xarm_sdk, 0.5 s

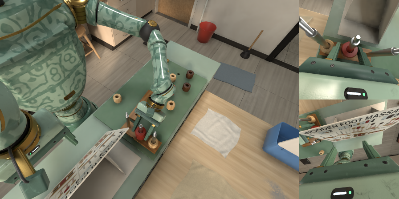R 476 -182 1191, 0 0 -100, 0 -100 0, 80. L 535 45 947, 1 -68 -73, -100 -1 0, 52. Base. Camera 678 -137 1552, -29 47 -84, 82 58 4
right.set_servo_cartesian([475.7, -181.6, 1191.1, 180.0, 0.1, 0.0])
right.set_gripper_position(618)
left.set_servo_cartesian([535.0, 45.2, 947.1, 179.8, -42.7, -89.2])
left.set_gripper_position(400)
base.move(0.0, 0.0, 0.0)

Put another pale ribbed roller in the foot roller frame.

right.set_servo_cartesian([475.7, -181.7, 1191.0, 180.0, 0.0, 0.0])
left.set_servo_cartesian([526.4, 91.0, 959.0, 179.8, -42.4, -89.7])
base.move(0.2, 0.0, 0.0)
